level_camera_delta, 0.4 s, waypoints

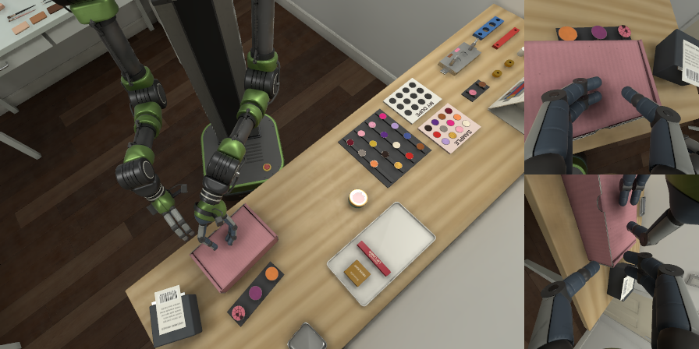R -310 833 170, 51 54 -67, 34 -84 -41, 34, tips 0 -26 146, 12 25 147, -12 26 147. L -204 841 139, 15 74 -66, -88 -21 -43, 27, tips 0 23 145, 12 -22 146, -12 -21 146. Base. Camera 941, -9 92 39, 100 10 0

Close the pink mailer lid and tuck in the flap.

R446503410485530491499t500500500i500500500m500500501 L538475528504504493501t500500500i500500500m500499500 B500500500
